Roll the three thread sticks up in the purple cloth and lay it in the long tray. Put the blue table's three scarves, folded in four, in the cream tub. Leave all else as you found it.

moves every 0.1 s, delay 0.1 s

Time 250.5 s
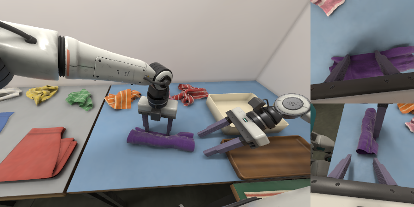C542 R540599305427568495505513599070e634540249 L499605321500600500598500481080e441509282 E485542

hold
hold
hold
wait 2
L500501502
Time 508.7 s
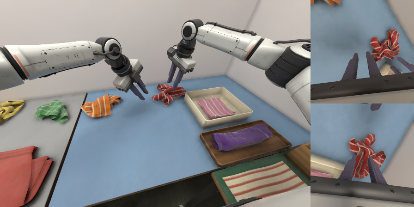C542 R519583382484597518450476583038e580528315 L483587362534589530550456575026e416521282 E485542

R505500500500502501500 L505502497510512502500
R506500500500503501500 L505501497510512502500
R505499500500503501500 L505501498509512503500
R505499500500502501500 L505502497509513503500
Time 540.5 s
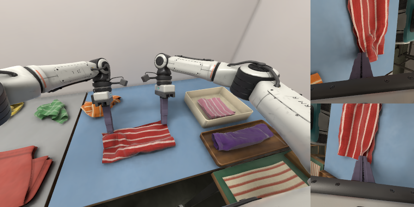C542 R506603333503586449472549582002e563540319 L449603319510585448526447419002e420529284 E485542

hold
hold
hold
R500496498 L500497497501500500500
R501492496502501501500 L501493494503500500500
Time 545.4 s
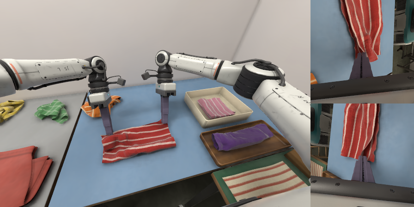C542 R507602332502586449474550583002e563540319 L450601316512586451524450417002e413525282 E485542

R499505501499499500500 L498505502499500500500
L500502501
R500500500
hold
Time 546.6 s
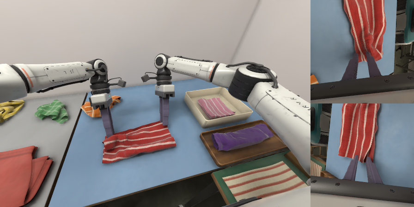C542 R507603332503585448473551582026e562541319 L450603317512586450524449418026e415527282 E485542

hold
hold
hold
R500494503502501500500 L499495503501499501500
R499489506503502499500e501488500 L498489506502498502500
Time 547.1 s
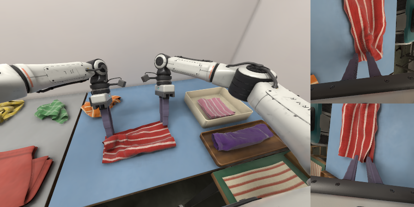C542 R507602333502586449474550583026e562541319 L450602317512586451524449417026e415526282 E485542

R499486507503503499500 L498486506502498502500
R499488506503503500500 L498488506
R500493504502501500500 L499493504501499501500
hold
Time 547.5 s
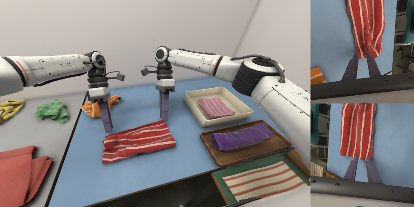C542 R506597335501588452477547585026e563536319 L449597320511587453527452417026e416523282 E485542

hold
hold
R500499498501502499528 L500500500500498501516
R499498496502505499500 L501499499501496502500
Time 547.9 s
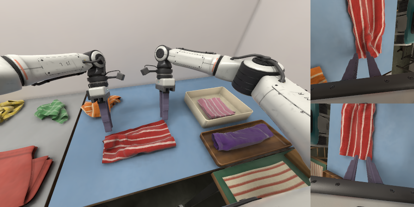C542 R506597335502588453478546586026e563536319 L449597319511588453529452417026e416523282 E485542

R499498495503507498500 L501497498502494503500
R500497493504509497500 L501496498502492504500
R500496491504511496500 L501496498502490505500
R500496490505512496500 L502496498503488506500
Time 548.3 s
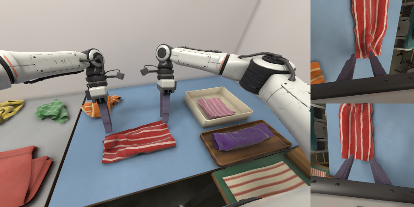C542 R506596333500590457490542590054e567535319 L449596319511589457539456419042e413520281 E485542

R500496490506512496500 L502496498504488506500
R500496490505512496500 L502495498503488506500
R500496490505513496500 L501495498503488506500
R500496490505513496500 L501496497503488506500e497484493
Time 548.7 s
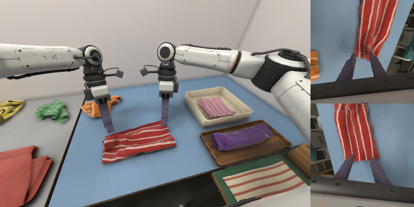C542 R506594328498594466510534593054e573532317 L450594318510592463558465427042e410515278 E485542

R500496490505513496500 L501495497503488506500
R500496490505513496500 L502495498503488505500
R500497490504513496500 L502498498503488505500
R499499490504513497500e506491497 L502499496503487504500
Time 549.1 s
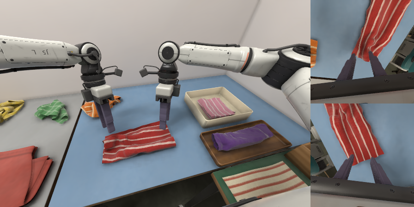C542 R506593323498597475533524591054e578529316 L451592317508595470575475439042e409508274 E485542

R499501491504513498500 L502500496503486503500
R499501491503513498500 L502500496503486503500
R499502491503514498500 L502501496503487504500
R499501491504514498500 L502501496503487504500
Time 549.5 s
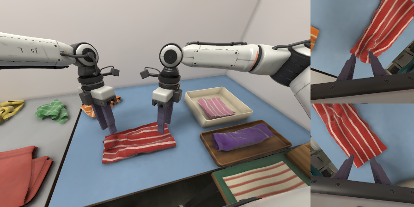C542 R505593319497598482553517583054e581526315 L452592315508597477588482456042e407503271 E485542

R499501490504513498500 L502500496503486503500
R499501490503513498500 L502501496503486503500
R499501491503514499500 L502501496503486503500e494497495
R499501491503514499500 L502501496503486503500
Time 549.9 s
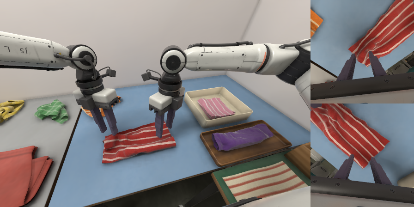C542 R505594315496599487567512573054e582525314 L453592313507598482595488473042e406500269 E485542

R499501491503514498500 L502501496503487503500
R499502491504513498500 L502500496503487503500
R499502491504513498500 L502500496503486503500e499495496
R499501490503514498500 L501501496503486504500e497499497
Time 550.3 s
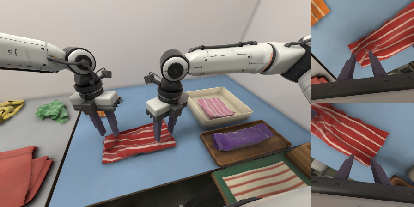C542 R505595311497600494582506558054e582523314 L453593311506599488600493493042e405497266 E485542

R499501491503514499500 L501501496502486503500
R500502491503513499500e496491499 L502501496503487503500
R500507490503513499500e494492500 L502508495503487503500
R500513491503513499500e493500502 L501516495502488502500e501501502
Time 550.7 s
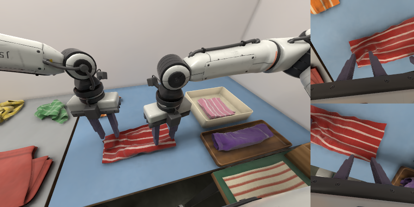C542 R504596306498600501593501537054e580519314 L454595309502600494599499517042e406494265 E485542

R499520493502509499500 L501522496502491502500e497511506
R499523495501506500500 L501526498502494501500
R500520498 L501523499501497500500e497514508
R501515500 L500516499e494516507
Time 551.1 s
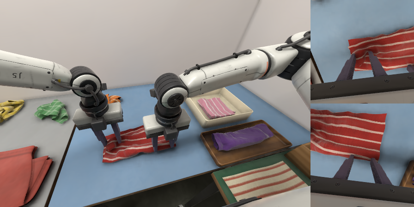C542 R504604304499600503596500527054e577522315 L455604308501600497596500527042e405498267 E485542

R500508500 L500509500
hold
hold
hold
R500500500
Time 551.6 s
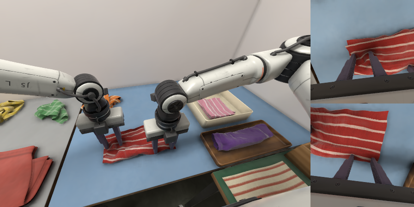C542 R504607304499600503596500527054e577524315 L455607308501600497596500527042e404502269 E485542

R500501500 L500501500
R500502500
R500503500 L500502500
hold
hold
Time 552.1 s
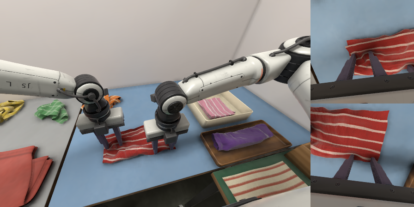C542 R504608304499600503596500527054e577524316 L455608308501600497596500527042e404502269 E485542

hold
R500494500501500500490 L500494500499500500503
R499487500 L500488501
R497482499501500500500 L502482503499500500500
R494479498502500500500 L506480507
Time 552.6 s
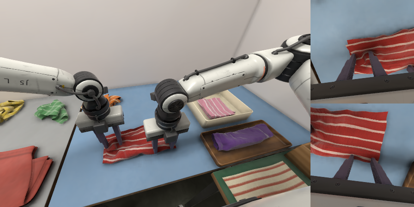C542 R504604304499600504596500527054e577522315 L455604308501600496596500527042e404501268 E485542

R488481496503500500500 L512482515498500500500
R481487493 L518487523
R475493492502500501500 L524493526498500500500
R471496492503500501500 L526497526
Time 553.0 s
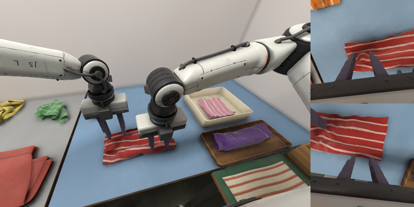C542 R497597302499600508596499527044e568517316 L461597316501600493596501527045e412502273 E485542

R471499493503500501500e468493502 L526500523499500499500
R474502494502500501500 L524502519
R481502496501500501500 L518502514
R486501496501500501500 L512501510500500500500
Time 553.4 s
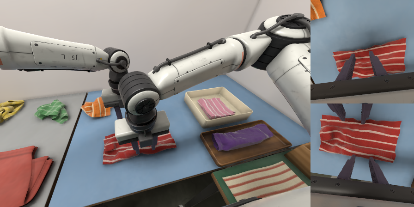C542 R485597298498599511596499527044e555516316 L472597326502600491596500527045e423508279 E485542

R493501498 L506500505
R498501499 L502501501
hold
R500500500 L500500500
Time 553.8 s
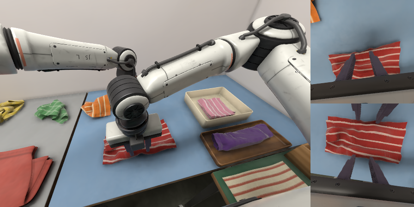C542 R483597298497599512596500527044e553516316 L474597328502600491596501527045e425509280 E485542

hold
R500503501 L500503500
R500507501 L500507500
R500511501 L501512499501500500500
R500513502 L501514499
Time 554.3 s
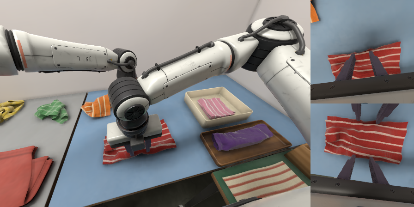C542 R483599298497599512596500527044e553518317 L475599328502600491596500527045e425510281 E485542

R500514502 L501515499501500500500
R500514502 L501516498501500500500
R500512501 L501513498
R500508501500499501500 L501508499501500500500
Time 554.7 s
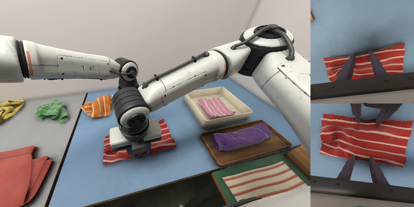C542 R483605299497599512596500527044e553520318 L475605327502600493596500527045e425512281 E485542

R500504501 L501504500501500500497
R500501501500500500500 L500501500500500500509
R500500500
hold
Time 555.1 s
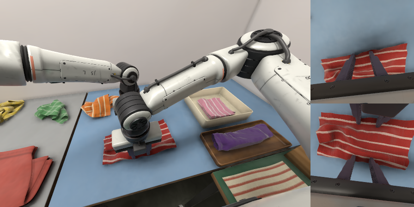C542 R483607299496599512596500527044e553522318 L475608327502600494596500527042e425512282 E485542

hold
hold
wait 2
L500501500
R500502500 L500502500
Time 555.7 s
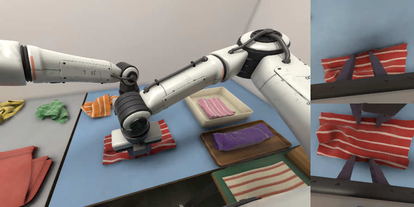C542 R483607299496599512596500527044e553522318 L475608327502600493596500527044e425512282 E485542

R500503501 L500503500
R500503501 L500503500
hold
hold
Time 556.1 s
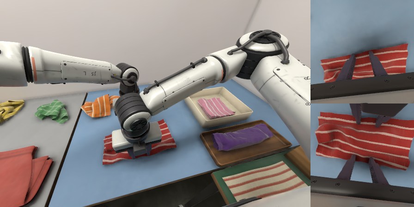C542 R483608299496599512596500527044e553522318 L475608327502600494596500527044e425513282 E485542

hold
R500501500500500500497 L500502500500500500497
R500502500
R500503500
L500503500
hold
R500503500499500501497 L500503499500500500497
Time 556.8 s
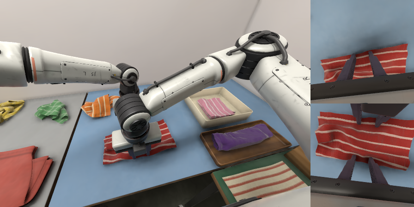C542 R483608300497599512596500527041e552523318 L475608327502600494596500527041e424513282 E485542

hold
R499503500500500500497 L500503500499500500497
hold
R500502500500500501497 L499503499500500500497
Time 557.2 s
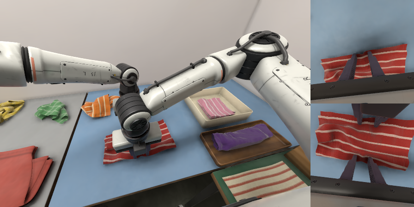C542 R483608300497599512596500527036e552523318 L475608327502600494596500527035e424513282 E485542

hold
R500503500500500500497 L499503500500500500497
hold
R499503500499500500497 L500503500499500500497
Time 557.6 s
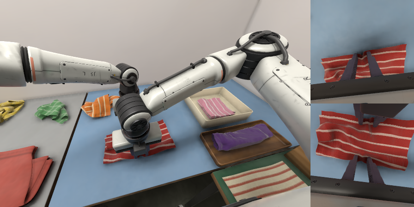C542 R483608300497599512596500527030e552523318 L475608327502600494596499527030e424513282 E485542

hold
R500503500500500501497 L500503500500500500497
hold
R500502500500500500497 L499503499500500501497
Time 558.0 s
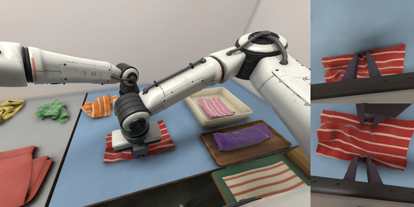C542 R483608300497599512596500527025e553523318 L475608327503600494596499527025e424513282 E485542

hold
R500503500500500501497 L499503500499500500497
hold
R500503500499500500497 L499503500500500500497
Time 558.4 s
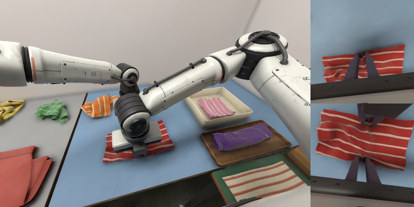C542 R483608300496599512596500527019e553523318 L475608327502600494596499527020e424513282 E485542

hold
R499503500500500500497 L499504499500500500497
hold
R499502500500500501497 L499503500499500501497
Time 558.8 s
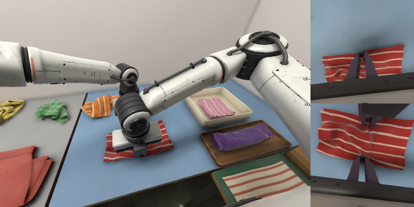C542 R483608300497599512596500527014e552523318 L475608327503600494596499527015e424513282 E485542

hold
R500503500500500500497 L500504499500500500497
hold
R500503500500500500497 L499503499499500500497
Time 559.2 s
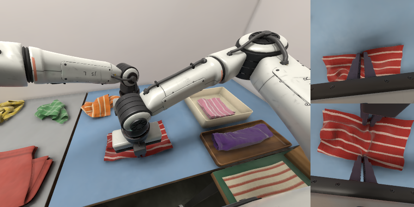C542 R483608300497599512596500527007e552523318 L475608327502600494596499528010e424513282 E485542

R500502500
L500503500500500500497
hold
R500503500
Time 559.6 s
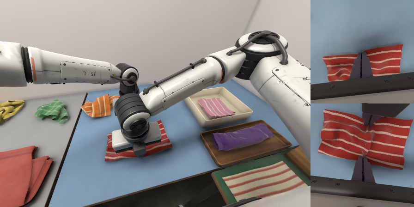C542 R483608300497599512596500527002e553523318 L475608327503600494596499528002e424513282 E485542

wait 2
L500503500499501500508
hold
L500503500500500500500
hold
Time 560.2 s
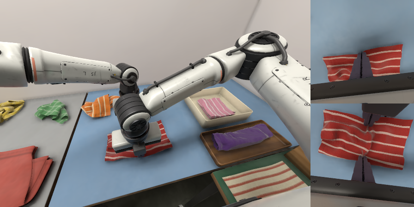C542 R483608300497599512596500527002e552523318 L475608327503600493596499527003e424513282 E485542

R501502500
hold
R500503500 L500502500
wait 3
R500499500 L500499500500500500490
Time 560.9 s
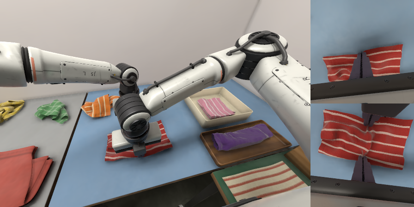C542 R483608300497599512596500527002e552523318 L475608327502600494596499527003e424513282 E485542

R500494500 L500494500499500500500
R500487500 L500487500
R500483500 L500482500498500500500
R500482499 L500481500
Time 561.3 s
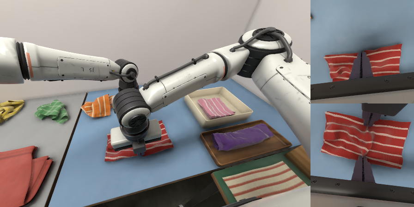C542 R483603299497599512596500527002e553520318 L475603327503600492596500527003e424511281 E485542

R500482500 L499483501498500500500
R501486500501501501500 L500486500
R500490500 L500490500
R500495500500500500500 L500495500
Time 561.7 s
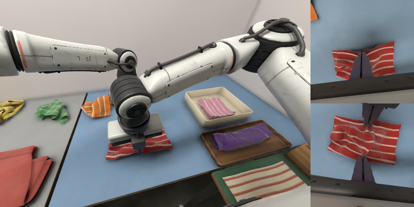C542 R483597299496599513596501527002e555517317 L475597327503599490596500527002e424509280 E485542

hold
hold
hold
R500494500 L499494501
R500487501500499500500 L499487502499499500500
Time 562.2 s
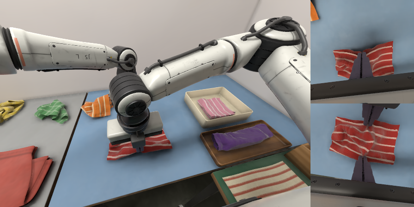C542 R483596299496599513596500527002e555516317 L475596327503599490596500527002e424508280 E485542

R501478502500498500500 L499478502499498500500
R501472503500497500500 L499471502499498500500
R501465504500497499500e506482494 L497464503499497500500
R501462504500496499500e505481493 L497462503499497500500
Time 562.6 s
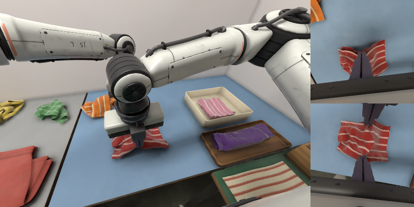C542 R483585300495599513595501530002e557511315 L474585328503599489595500530002e425504278 E485542

R502466506501494499500e506486494 L497466504499495500500
R503473509501492499500e506491496 L496473505499492499500
R503480512500490498500 L494480506500489498500
R503486513500487498500 L493486506501487498500
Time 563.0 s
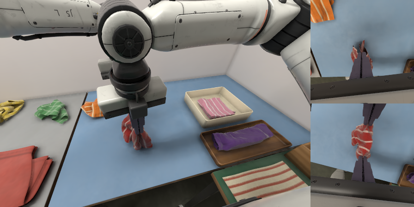C542 R484571304496599513592499540002e560506313 L473571330506599489592499540002e425500276 E485542

R504489514501486498500 L493489506501486498500
R505489515501486498500 L494489506500486498500
R504489515501486498500 L493489506500486498500
R504489514501487498500 L492489506501486498500
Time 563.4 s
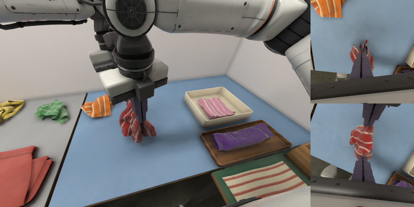C542 R486566310496599513581496559002e563507313 L470566332511599491581496558002e422498274 E485542

R504489514501487498500 L493489506501486498500
R504489515501486497500 L494489506500486498500
R504490516501486497500 L494490507501486498500
R503491516502486498500 L494491508502486498500
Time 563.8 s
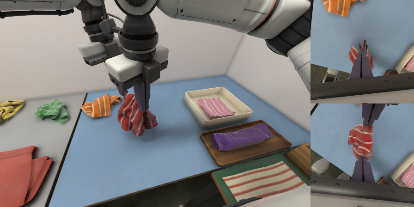C542 R488561317497599513566492574002e563507313 L467561335516599495566493575002e419496272 E485542

R503493518503486498500 L495493508502486498500
R503495521503487498500 L497495509503487498500
R501497523504487498500e502499499 L498497510504488498500
R501497524505486498500 L498497510505488498500e496492493
